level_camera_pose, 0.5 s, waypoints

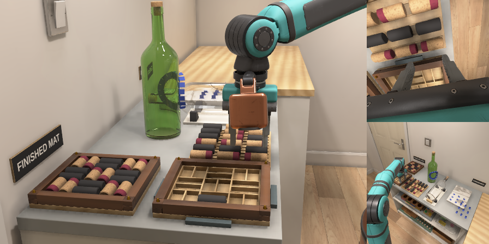R 132 335 863, 0 100 0, 98 0 -20, 57. Camera 405, -1 32 95, 100 3 0
R533584466500600500598500480057

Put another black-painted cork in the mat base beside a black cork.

R540587480500600500598500480057
